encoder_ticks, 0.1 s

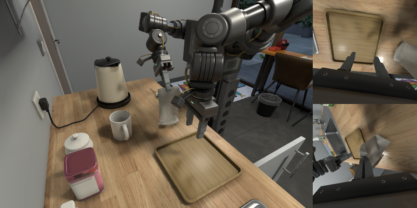R joints 103 -15 -90 65 -49 11 8, 526 284 165, 10 67 -74, -11 -73 -68, 4. L joints -45 138 27 88 -61 34 120, 536 480 113, 0 -3 -100, -11 -99 3, 54. Torso joints 699. Camera 821 780 463, -37 -75 -54, -89 45 -1
3226,1873,1024,2790,1493,2170,2140,4,1538,3619,2354,3046,1352,2439,3414,54,699

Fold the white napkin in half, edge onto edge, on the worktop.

3219,1835,1031,2732,1529,2168,2125,0,1538,3618,2354,3046,1352,2439,3414,54,699
